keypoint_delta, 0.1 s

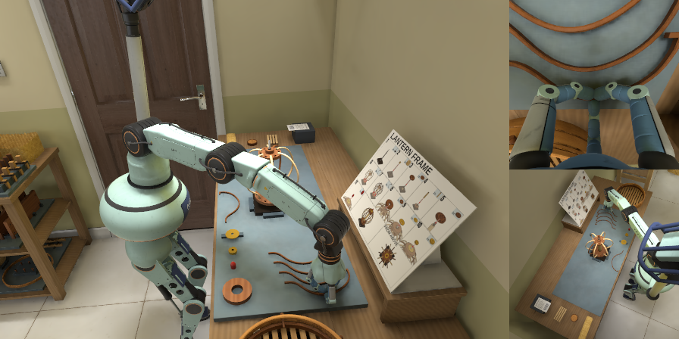R 170 827 650, 1 100 0, 90 -1 -44, 3, tips 0 -8 132, 6 4 132, -12 7 132. Base. Camera 851, -2 52 86, 100 5 0

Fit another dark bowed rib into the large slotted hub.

R500480500504500498496500502t500506496i491495493m509494494 B500500500
